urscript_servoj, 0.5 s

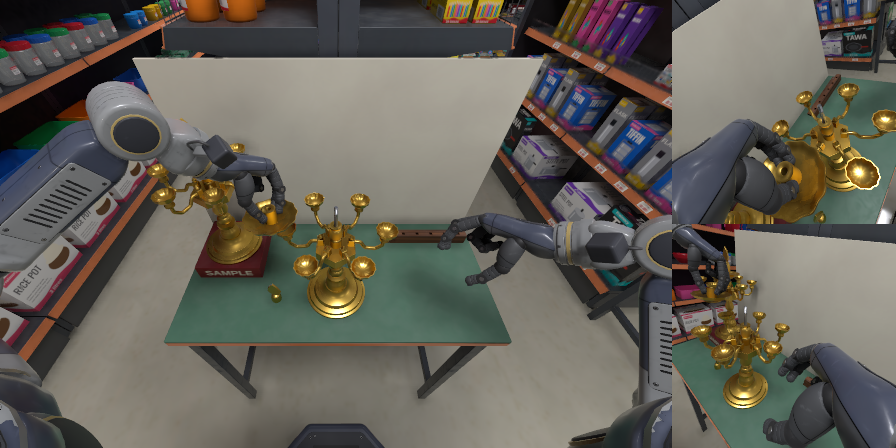R joints 80 46 -51 118 91 -91 7, 383 -213 291, -6 53 -85, 90 39 18, 56, tips 15 12 124, 24 82 125, 7 83 126, -10 41 66, -21 39 60. L joints 52 86 -64 105 89 -79 24, 464 121 332, -11 -16 -98, -85 53 1, 17, tips 15 -29 124, 24 -60 125, 7 -62 126, -10 -42 56, -22 -42 51. Torso joints 592. Base. Head 0 47. Camera 113 0 673, 68 0 -73, 0 -100 0
servoj([1.3971, 0.7966, -0.8962, 2.0633, 1.5880, -1.5921, 0.1181]) # right
rq_move(107) # right
set_thumb([0.015, 0.012, 0.124]) # right
set_index([0.024, 0.082, 0.125]) # right
set_middle([0.007, 0.083, 0.126]) # right
set_ring([-0.010, 0.041, 0.066]) # right
set_little([-0.021, 0.039, 0.060]) # right
servoj([0.9030, 1.4939, -1.1110, 1.8386, 1.5517, -1.3713, 0.4239]) # left
rq_move(209) # left
set_thumb([0.015, -0.029, 0.124]) # left
set_index([0.024, -0.060, 0.125]) # left
set_middle([0.007, -0.062, 0.126]) # left
set_ring([-0.010, -0.042, 0.056]) # left
set_little([-0.022, -0.042, 0.051]) # left
set_torso([0.592])
set_base([0.000, 0.000, 0.0000])
set_head([-0.0012, 0.8188])

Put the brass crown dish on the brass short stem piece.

servoj([1.3970, 0.8003, -0.8926, 2.0668, 1.5923, -1.5934, 0.1235]) # right
rq_move(106) # right
set_ring([-0.010, 0.041, 0.065]) # right
servoj([0.6668, 1.6402, -1.1054, 1.6608, 1.5330, -1.3710, 0.5600]) # left
rq_move(248) # left
set_thumb([0.018, -0.053, 0.115]) # left
set_index([0.022, -0.048, 0.121]) # left
set_middle([0.006, -0.049, 0.120]) # left
set_ring([-0.010, -0.042, 0.057]) # left
set_little([-0.021, -0.041, 0.051]) # left
set_torso([0.590])
